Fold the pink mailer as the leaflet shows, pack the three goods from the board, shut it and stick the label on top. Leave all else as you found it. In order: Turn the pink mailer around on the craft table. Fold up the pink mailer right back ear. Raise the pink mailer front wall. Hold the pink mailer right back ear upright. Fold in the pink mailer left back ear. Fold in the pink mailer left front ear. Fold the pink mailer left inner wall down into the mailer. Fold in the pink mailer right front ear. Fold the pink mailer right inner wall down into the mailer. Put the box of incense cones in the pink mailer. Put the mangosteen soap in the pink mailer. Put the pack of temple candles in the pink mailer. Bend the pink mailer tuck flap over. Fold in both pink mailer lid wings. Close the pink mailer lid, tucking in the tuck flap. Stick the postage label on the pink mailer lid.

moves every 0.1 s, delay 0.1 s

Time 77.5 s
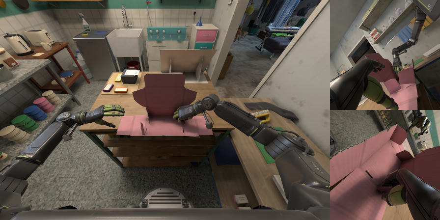C547 R529637357507594534400509496014t514543622i523554619m504590625r487591622l473583609e600590292 L434616340578560516441580489096t515512623i521394624m504394625r487393621l472395602e381596262 E500548

hold
L502502503
hold
L501501503500500500500
hold
L496507502500500499500t500489501i500515501m500513500r500513501l500509505
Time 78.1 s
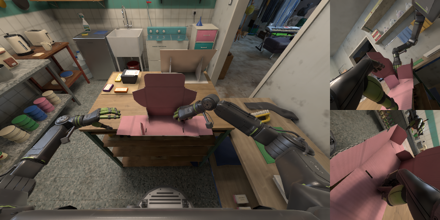C547 R529637357507594534400509496014t514543622i523554619m504590625r487591622l473583609e600590291 L430620340579559516442581489096t515512623i521394624m504394625r487393621l472395602e384600263 E500548

L488519501500500498500e511511504
L483526500500500497500t500486501i500513500m500512500r500513500l500509504
L482529499500500496500t500488500i500510500m500512500r500511500l500510504
L485528500500500497500t500489500i500505500m500511500r500510500l500509503
L492528500500500498500t500495500i500505500m500505500r500505500l500508502
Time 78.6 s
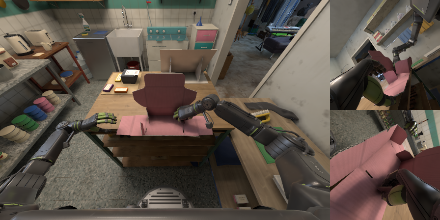C547 R529637357507594534400509496014t514543622i523554619m504590625r487591622l473583609e600590292 L423629339582555516446584490072t515497625i521411625m504409625r488409622l472406607e389604266 E500548

L503524501i500501500r500504500
L515517502t500489500i500506500m500502500
L526511502t500498500i500502500
L533505501t500487499i500507500m500504500
L537501501t500503500i500498500m500501500e504509486
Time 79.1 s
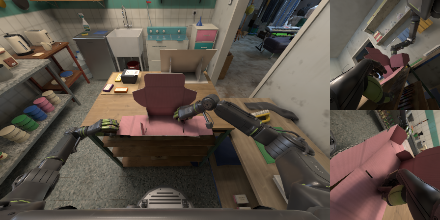C547 R529637357507594534400509496014t514543622i523554619m504590625r487591622l473583609e600590291 L427640338583553516448585490053t515486625i521419625m504416625r488416622l472414609e395608269 E500548

L538500502i500498500e504508488
L530494502
L514484501
L503477502
L502478502t500501500
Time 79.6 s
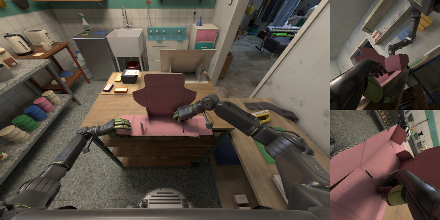C547 R529637357507594534400509496014t514543622i523554619m504590625r487591622l473583609e600590291 L442637338583553516448585490056t515489625i521417625m504418625r488417622l472414609e395611262 E500548

L504481503499500501500
L507485503499500502500
L511489503499499503500
L515493504499499505500
L517495505499499506500e494494500
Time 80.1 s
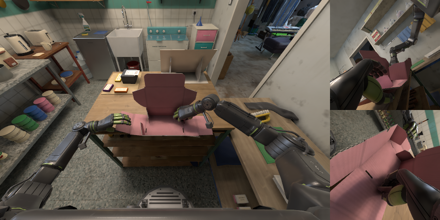C547 R529637357507594534400509496014t514543622i523554619m504590625r487591622l473583609e600590292 L445627338581556516445583489058t515490624i521417625m504418625r488417622l472414609e392609260 E500548

L515493506498498507500
L514491505498498509500t500498500
L516490505498497510500t499495500
L517489505497496511500t499493500
L517488505496496512500t500493500
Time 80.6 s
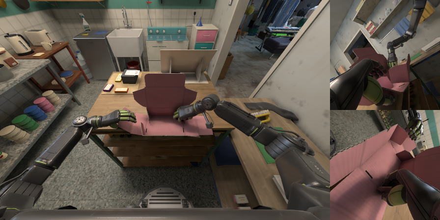C547 R529637357507594534400509496014t514543622i523554619m504590625r487591622l473583609e601590292 L452623340571568517433573484061t515494624i521417625m504418625r488417622l472414609e388604260 E500548

L516488505496495512500t500495500
L516489505496494512500t500496500
L517489504496493512500
L518490505496491512500
L514492505497493509500
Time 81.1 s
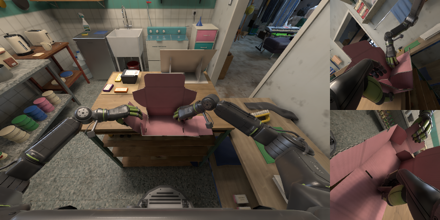C547 R529637357507594534400509496014t514543622i523554619m504590625r487591622l473583609e600590292 L459617341553583517422556474056t515488624i521417625m504418625r488417622l472414609e381595264 E500548

L507496503t500498500
L502499502499499500500t500499500
hold
Lt501499500
L496499505499495501500t501512500i500489500m500488500r500489500l500490497
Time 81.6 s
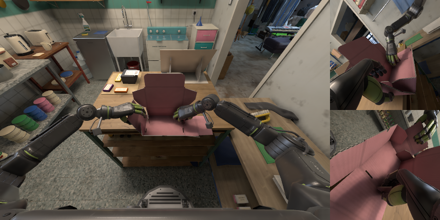C547 R529637357507594534400509496014t514543622i523554619m504590625r487591622l473583609e600590291 L463615342543588519419547465056t514488624i521417625m504418625r488417622l472414609e380591267 E500548

L489496508499485502500t502523499i500480500m500477500r500479500l500482493
L485494510499478502500t501527497m500478500l500483493
L485494511499475501500t501524494i500490499
L487494511500474499500t501514494i500495499r500495499l500497499
L490495510501473498500e508523484
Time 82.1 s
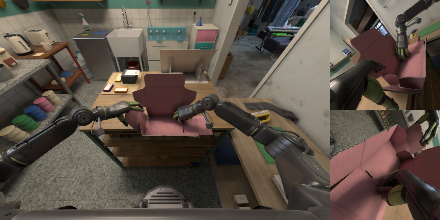C547 R529637357507594534400509496014t514543622i523554619m504590625r487591622l473583609e600590292 L457612345534589529431545443096t516515622i521397625m504395625r488396622l472396602e375585263 E500548

L491495510503473498500t502502498e523548482
L488496509504470498500t500497501r500499500e533555482
L485496507505466498500t501495502l499498499e543556483
L484496506504462499500t498493503
L485501504500461500500t501494503
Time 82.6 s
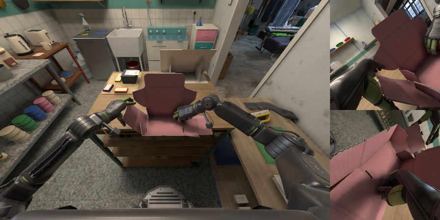C547 R529637357507594534400509496014t514543622i523554619m504590625r487591622l473583609e600590292 L450609349517585549472552419096t517520619i521396625m504394625r487393621l473397603e387606253 E500548

L488507502496462500500t498494502
L491514502492465499500t502495502
L494520502489471499500t502495501
L501522503489483498500t504497501
L508522504491494498500t502497501
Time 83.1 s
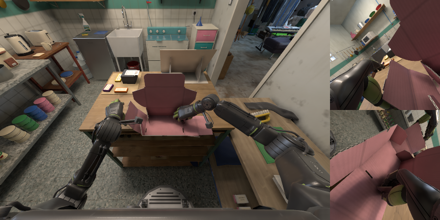C547 R529637357507594534400509496014t514543622i523554619m504590625r487591622l473583609e600590292 L442613349487589544528546415096t516511622i521396625m504394625r487393621l472395602e417625258 E500548

L513523504492499499500
L517522504493500499500t500498500
L518514504t501499500
L519506503498501500500
L519501502499503500500e507500506
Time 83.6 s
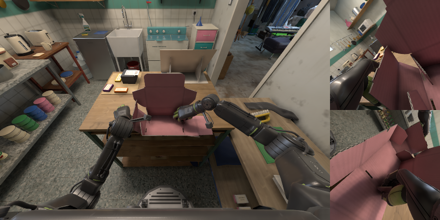C547 R529637357507594534400509496014t514543622i523554619m504590625r487591622l473583609e600590292 L449622349488594532534535412096t518508623i521396625m504394625r487393621l472395602e426627260 E500548

L518498503499505500500e503498507
L518497503500505501500t502501499e499497510
L518496503500505501500e500497509
L517494503500506500500t502501500e504498508
L515492499500507500500t500501500e502499504
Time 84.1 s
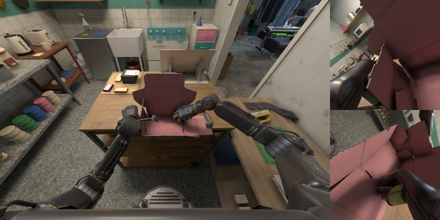C547 R529637357507594534400509496014t514543622i523554619m504590625r487591622l473583609e600590292 L459621350490594533526534410096t518508623i521396625m504394625r487393621l472395602e427626265 E500548

L508491485502511500500t501500500e488501490
L501491472505513500500t499500500e474501474
L499495467506511500500t502501500
L501499468506506501500t498502500
L504502473507500501500t500504500
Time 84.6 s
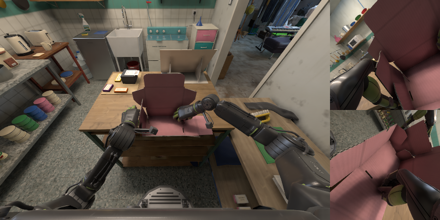C547 R529637357507594534400509496014t514543622i523554619m504590625r487591622l473583609e600590292 L463616339496591540508541409096t516508623i521396625m504394625r487393621l472395602e419626256 E500548

L508504479508494501500
L512505488507485501500t502503500i501498499
L515504497505480501500t500502500e541510499
L513503504502484501500t499501500i501497499e530506513
L509501511500491500500t498500500e518502518
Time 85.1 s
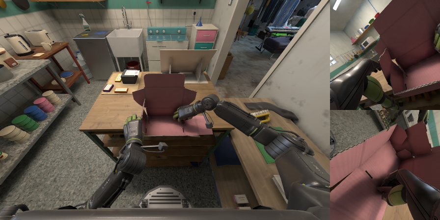C547 R529637357507594534400509496014t513543622i523554619m504590625r487591622l473583609e600590292 L467617329489586551519552417096t517512623i521396625m504394625r487393621l472395602e429630244 E500548

L505501521e511500520
L503501528498501500500i500497499e506498523
L501500528498503500500e496495525
L502500523498506499500i500499500e486493524
L504502514498513500500i500501500e477493513
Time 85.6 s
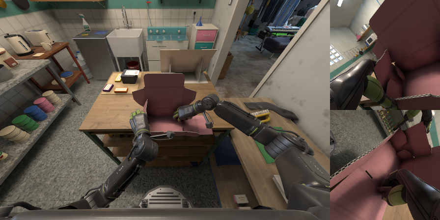C547 R528637357507594534400509496014t513543622i523554619m504590625r487591622l473583609e600590292 L470617338483586549527552419096t515513623i521392623m504394625r487393621l472395602e433629256 E500548

L506502508498518500500e473493504
L505503505495516499500t501498501i500501501e478493504
L504505506492513499500i501501501e485494508
L504507508489510499500t501498501e494495514
L503508508486509499500i502502501
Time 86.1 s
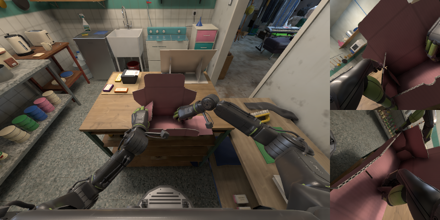C547 R529637357507594534400509496014t513543622i523554619m504590625r487591622l473583609e600590292 L473618342497589545506545411096t515513623i519392623m504394625r487393621l472395602e423625262 E500548

L502508508486512500500t502498501i502502501
L500508506489516502500i502502501
L498507501494518505500i503502501
L496506497499518508500
L496506494501519508500t499499500
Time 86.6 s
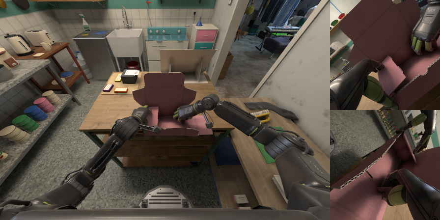C547 R529637357507594534400509496014t513543622i523554619m504591625r487591622l473583609e600590292 L474620343502596528482528406096t517512623i521393624m503392625r487393621l472395602e416621268 E500548

L496506494501518508500t498499500m501503501
L497505497500510505500i502504502
Lt499501500m501504501
Li501505502
Lm501504501
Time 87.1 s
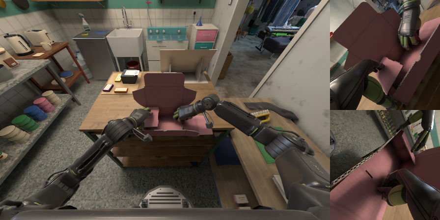C547 R529637357507594534400509496014t513543622i523554619m504591625r487591622l473583609e600590292 L472621341500595532459529413096t515511623i522392624m504392625r487393621l472395602e407617267 E500548

L500504501498501501500i500506502m500505500r500502500l500501501
L498504501498507500500t500489501i499514502m500514500r500512500l501509505
L494505501498515500500t500484501i499513502m500513500r500512500
L491505502497521499500i500515501m500513501r500512500l500508504
L491505504497524499500t500489500i500513500m500513500r500512500l500511503
L492505506496525499500t500488500i500512500m501513500r500512500l500511502
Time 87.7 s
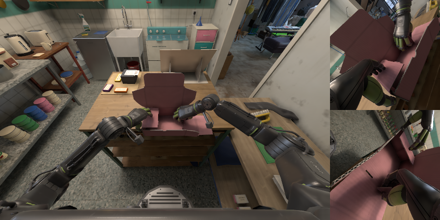C547 R529637357507594534400509496015t513543622i523554619m504591625r487591622l473583609e600590292 L471621341507595530443528423080t515498624i521404625m503402625r488406621l473404607e398611266 E500548

L493505506496527498500t500487500i500513500m501512500r500512500l500512501
L494505508496529497500t500488500i500513500m501512500r500512500l500509500
L496506510496530497500t500490500i500512500m501512500r500512500l499510500
L499506511497529498500i500512500m500512500r500505500l500505500
L502507511497527499500t500498500i500505500m500512500r500505500l500504500
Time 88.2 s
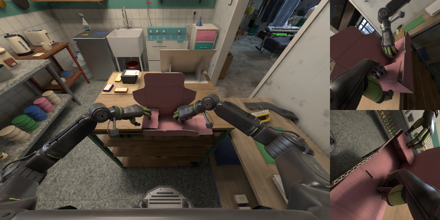C547 R529637357507594534400509496014t513543622i523554619m504591625r487591622l473583609e600590292 L469621343523595520416530455051t515483624i521419625m504414625r487422621l473420609e387598273 E500548

L506506511498525500500t500498500i500505500m500505500l500502500
L510505512499522500500t500496499i500502499m500498500r500501500l500501500
L510505510500516501500t500495499m500496501
L509505507502509502500m500497500
L508508506504503503500t498491499i500503500m500502500r500502500l500502500
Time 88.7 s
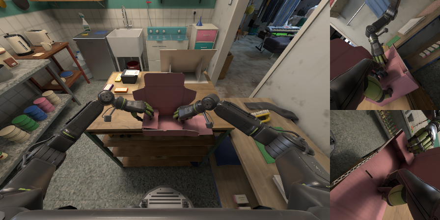C547 R529637357507594534400509496014t513543622i523554619m504591625r487591622l473583609e600589291 L472621348532595505405532497039t517479624i521427625m504423625r487428621l473426609e397597286 E500548

L509512506506499505500i500502501
L509514507507498506500
L508515507507498505500t497488498
L507514507506499504500
L506514507506499504500t497485498m500501500
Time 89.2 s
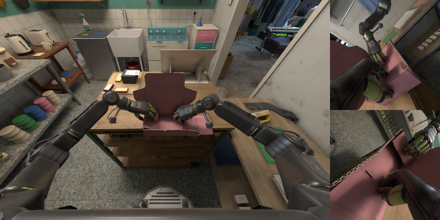C547 R529637357507594534400509496014t513543622i523554619m504590625r487591622l473583609e601590292 L474624351524596516403524501042t517483625i521427625m504424625r487430621l473427609e399597287 E500548

L505514507506499503500t497484497i500503499
L503514507505499503500t497482497
L502514507504500503500t498482497m500501500
L502513507504500503500t499482497i500504500
L502513506503500504500t499482497i500505500m500502500
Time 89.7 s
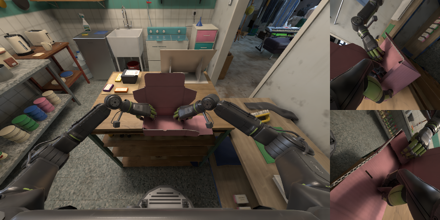C547 R529637357507594534400509496014t513543622i523554619m504590625r487591622l473583609e600590292 L473629353517595526402518501038t516480624i521428625m504425625r487430621l473427609e399598286 E500548

L501513505502500504500t499483496
L501512505502500505500t500483496i500505499
L500512505502500506500i500506498m500501499
L501509504501500505500t500485496
Lt500484496i499508498m500503499r500503500l500503500
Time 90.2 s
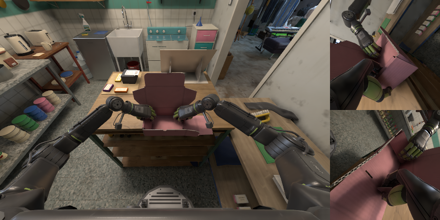C547 R529637357507594534400509496014t513543622i523554619m504590625r487591622l473583609e600590292 L472633355509595531400509501028t515473623i521431625m504427625r487430621l473427609e399598287 E500548

L502506503i499507499
Lt500488497i499506499
Lt500491498i500503500m500499501
L503506503t500488497i500505499m500500501
L503508502500500501500t501480494i500510498m500502500
L502509501499500502500t501479494m500503499
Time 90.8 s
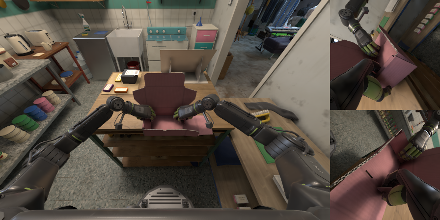C547 R529637357507594534400509496014t513543622i523554619m504591625r487591622l473583609e600590292 L471633355507595531400507501025t515471623i521432624m504429624r487433621l473430609e399598287 E500548

L502509501499501502500t502477493i499511498m500504499r500501500l500501500
Lt503477492i499511497m500504499r500502500l500502500
Lt503477492i499512497
Lt503476491i500512496
L504507502499500498500i500512496m500502499
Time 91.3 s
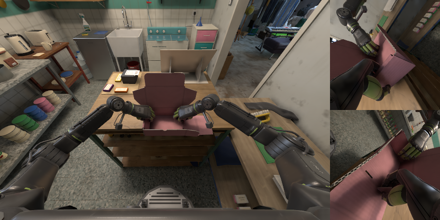C547 R529637357507594534400509496014t513543622i523554619m504590625r487591622l473583609e600590292 L471633355505595531400505501017t515467622i520436624m504435623r487434621l473432609e399598287 E500548

L504506502499500495500t504475490i500512496
L503506502499501494500t504474490i499513496
L503506502499501493500t504474489
L503505502499501492500t504474489i499515495m500502499
L504505502500500492500t504474488m500503499
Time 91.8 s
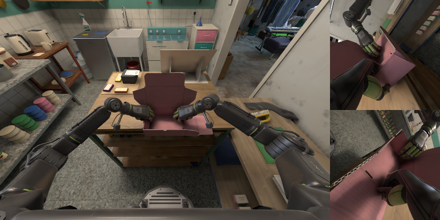C547 R529637357507594534400509496014t513543622i523554619m504590625r487591622l473583609e601590292 L470633355512594531401512501015t515465622i521436624m504435623r487434621l473432609e398599285 E500548

L504504502500500493500t505474489i500517494m500504499
L504504502500501495500t505474488
L505504502499501497500t506474488i499518493m500505498r500501500
Lt505473488m500506498
Lt506473487i499518492
